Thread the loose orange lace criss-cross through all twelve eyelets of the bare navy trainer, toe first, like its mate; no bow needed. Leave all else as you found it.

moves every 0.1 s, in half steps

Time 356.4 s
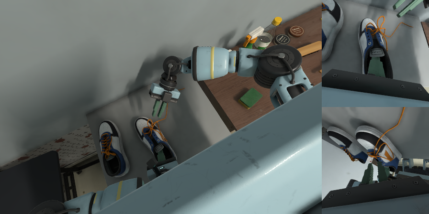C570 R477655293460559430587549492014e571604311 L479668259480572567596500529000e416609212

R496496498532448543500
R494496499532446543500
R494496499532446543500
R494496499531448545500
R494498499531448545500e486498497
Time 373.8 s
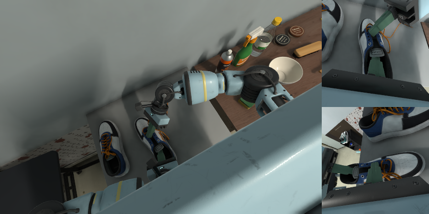C570 R468665274461565435442538572000e566621307 L479668259480572567596500529000e416609212

R505500496
R505500494
R505500494
R505500494
R505500496
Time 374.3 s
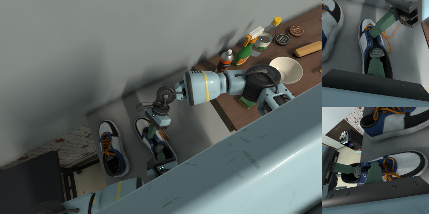C570 R469664273461565435442537572000e567621308 L479668259480572567596500529000e416609212

R500500500 L500500500
R497502501
hold
hold
hold
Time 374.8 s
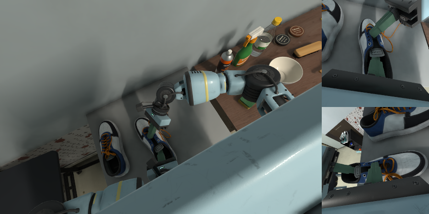C570 R469664273461565435442538572000e567621307 L479668259480572567596500529000e416609212

hold
hold
hold
R499496502500502500515
R498490504
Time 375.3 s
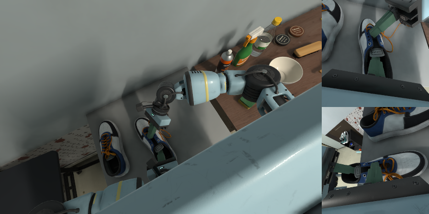C570 R469664273460565435442538572006e567621307 L479668259480572567596500529000e416609212

R495490504
R495494504
R495496504
R495498504
hold
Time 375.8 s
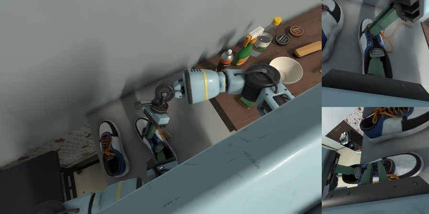C570 R467663274460565435442538573015e566620308 L479668259480572567596500529000e416609212

R500500500
hold
hold
R499494502510496494503
R500492504521492486503
R497492505523490482500
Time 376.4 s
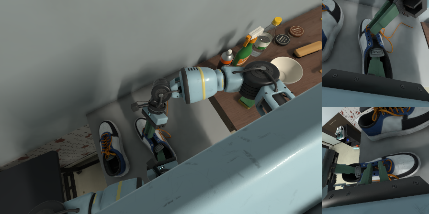C570 R468662275467573440442534574018e564617308 L479668259480572567596500529000e416609212

R499498506519490481500
R501502507519488481500
R501504507518488478500
R501502507518488478500
R502502505517488480500
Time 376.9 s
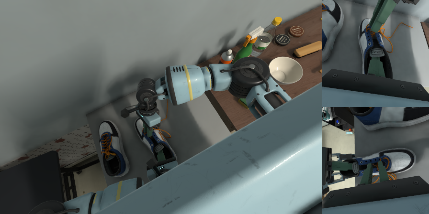C570 R468662276486585450441533573018e552608306 L479668259480572567596500529000e416609212

R501500503511492488500
hold
hold
hold
R500506500500502500497
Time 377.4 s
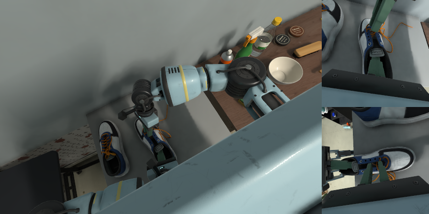C570 R468662277492588454440533573018e549606305 L479668259480572567596500529000e416609212

R502514501
R504516500500502500500
R503514499500502500500
hold
R500504500
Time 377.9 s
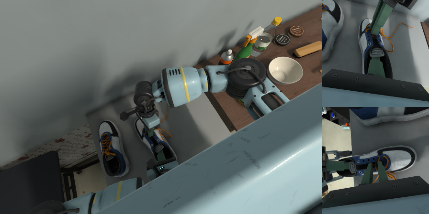C570 R468665277492588454441533574015e549608305 L479668259480572567596500529000e416609212

R500502500500500500491
hold
R501502498
hold
hold
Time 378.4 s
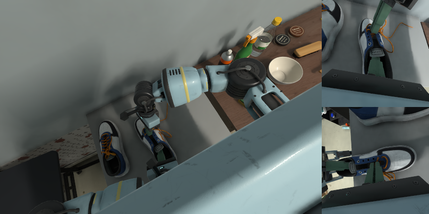C570 R468665277492589454441533574003e550608305 L479668259480572567596500529000e416609212

hold
hold
hold
R497498501
R496496503
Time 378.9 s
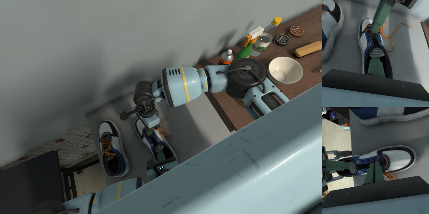C570 R468665277492588454441533574003e549608305 L479668259480572567596500529000e416609212

hold
R499498502
hold
hold
hold
hold
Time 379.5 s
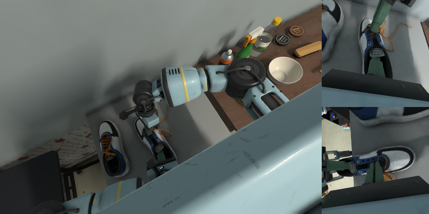C570 R468664277492588454441533574003e549608305 L479668259480572567596500529000e416609212

R498500504
R496500507
R494500508
R494500508
R495500506
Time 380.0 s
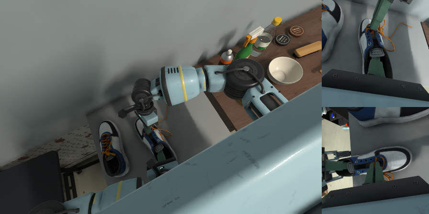C570 R466664279492588454441533574003e548608305 L479668259480572567596500529000e416609212

R493502505
R493502505
R493502505
R495502504
hold
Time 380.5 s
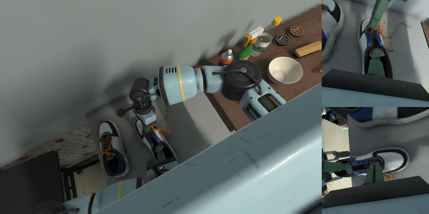C570 R465665280492588454441533574003e546608304 L479668259480572567596500529000e416609212

hold
hold
R498500504
R496502507
R495502509
R495502509
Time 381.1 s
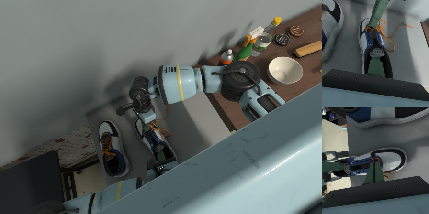C570 R464665282492588454441533574003e546608304 L479668259480572567596500529000e416609212

R495502509
R495502509
R495502509
R498502508
R499502506
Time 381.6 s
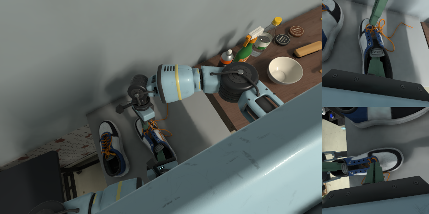C570 R463666284492588454441533574003e544609303 L479668259480572567596500529000e416609212

hold
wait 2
R499500502
R500502504
R499502506
R499502506
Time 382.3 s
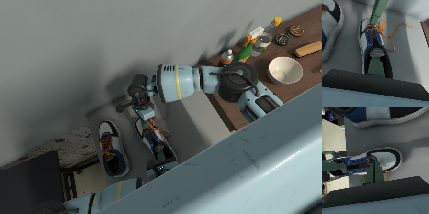C570 R463666285492588454441533574003e544609303 L479668259480572567596500529000e416609212

R497502505
R497502505
R497502505
hold
hold
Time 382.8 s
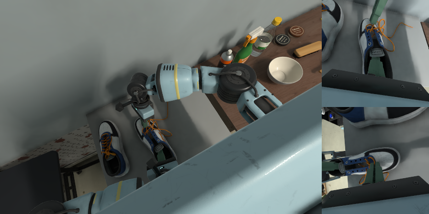C570 R463666286492588454441533574003e543609303 L479668259480572567596500529000e416609212

hold
R500500500500502500510
hold
R500500500500500500500
hold
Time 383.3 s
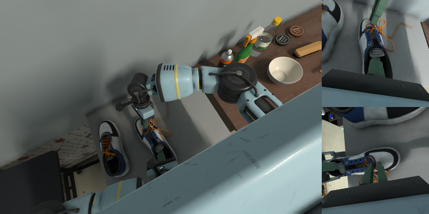C570 R463666286492588454442533574013e544609303 L479668259480572567596500529000e416609212

R500492500499500502500
R497480501495502506500
R503474490489506512500
R514476469484510519500
R523482456481512524500e575516525
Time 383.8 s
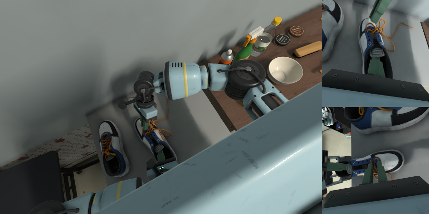C570 R464661282480582447442533574013e550610305 L479668259480572567596500529000e416609212

R521492455479512527500
R517502464476512526500
R508512475473512522500
R502512488478510516500
hold
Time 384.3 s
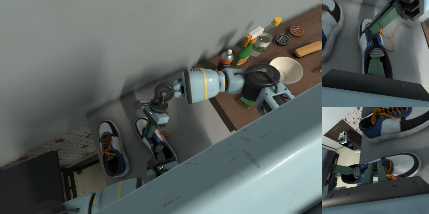C570 R467662275460565436443537573013e566620308 L479668259480572567596500529000e416609212

hold
R501500498498500499500
hold
hold
R501502498
R503502495
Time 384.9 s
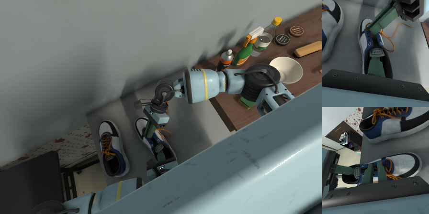C570 R467662275460565435443538573013e566620308 L479668259480572567596500529000e416609212

R505502491
R505502491
R505504491500502500500
R503504495
R501506498
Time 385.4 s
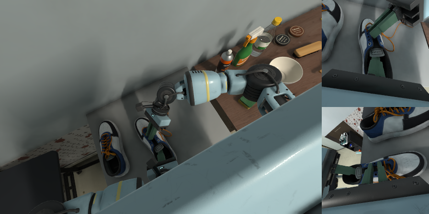C570 R468663272459565436444538574013e568621308 L479668259480572567596500529000e416609212

R498506504
R495506506
R495504504
R499506502
R500506500
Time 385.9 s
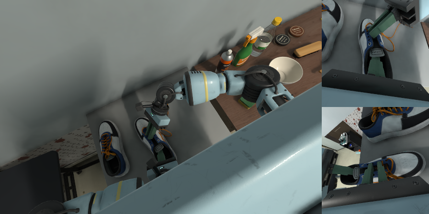C570 R468665273459565435443538573013e567622307 L479668259480572567596500529000e416609212

R500506500
R501508498
R500500500
R499500502
hold
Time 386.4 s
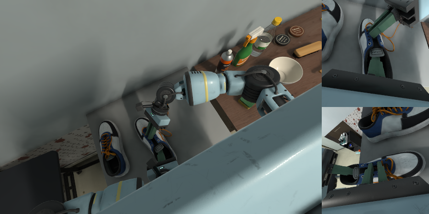C570 R468665273459565436444538573013e567622307 L479668259480572567596500529000e416609212

hold
hold
hold
R501502498
R502502496500500500496
hold
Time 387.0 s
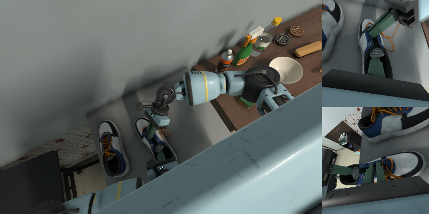C570 R468665273459565436444537574008e567622307 L479668259480572567596500529000e416609212

hold
hold
hold
R502504496
R504504497500500500492
hold
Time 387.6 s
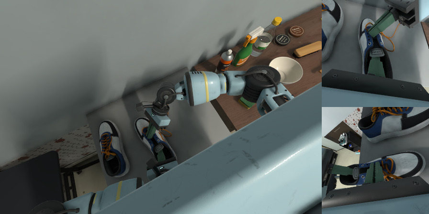C570 R468665273458564436443537574000e568622307 L479668259480572567596500529000e416609212

hold
hold
hold
R501506498
hold
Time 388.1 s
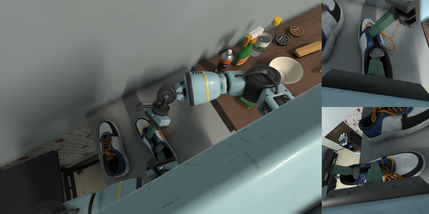C570 R468665273458564436444537574000e568622307 L479668259480572567596500529000e416609212

hold
hold
hold
hold
hold
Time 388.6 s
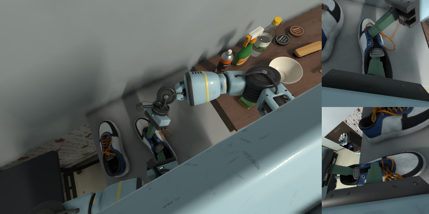C570 R468665273458564436443537574000e568622307 L479668259480572567596500529000e416609212

hold
hold
hold
hold
hold
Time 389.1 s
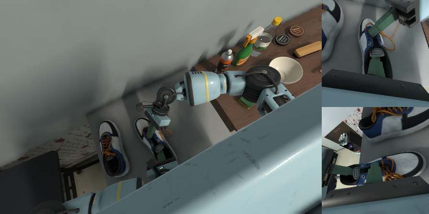C570 R468665273458564436443537574000e568622307 L479668259480572567596500529000e416609212

hold
hold
hold
hold
hold
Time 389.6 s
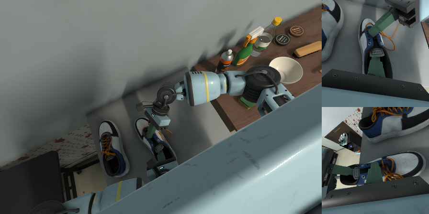C570 R468665273458564436443537574000e568622307 L479668259480572567596500529000e416609212

hold
hold
hold
hold
hold
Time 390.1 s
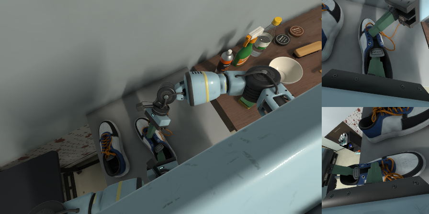C570 R468665273458564436444537574000e568622307 L479668259480572567596500529000e416609212

hold
hold
hold
hold
hold
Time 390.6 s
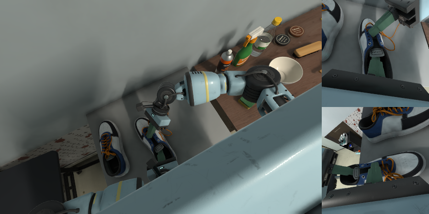C570 R468665273458564436443537574000e568622307 L479668259480572567596500529000e416609212

hold
hold
hold
hold
hold
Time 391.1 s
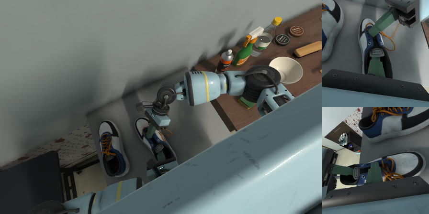C570 R468665273458564436444537574000e568622307 L479668259480572567596500529000e416609212

hold
hold
hold
hold
hold
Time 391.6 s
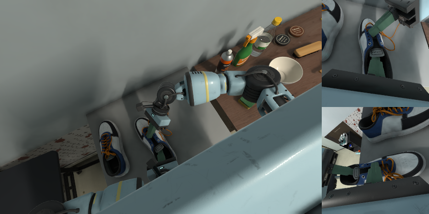C570 R468665273458564436443537574000e568622307 L479668259480572567596500529000e416609212

hold
hold
hold
hold
hold
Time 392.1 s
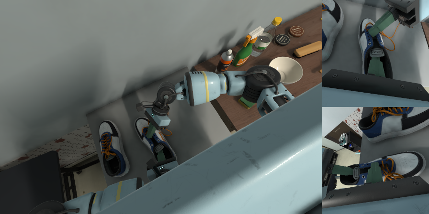C570 R468665273458564436444537574000e568622307 L479668259480572567596500529000e416609212

hold
hold
hold
hold
R500498500501498498500
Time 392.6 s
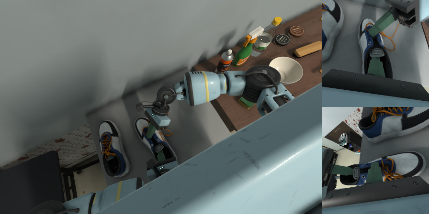C570 R468665273458564436443537574000e568622307 L479668259480572567596500529000e416609212

R498492504501496498528
R495488504501496498500
R496488507500496500500
R497492505
R499496506
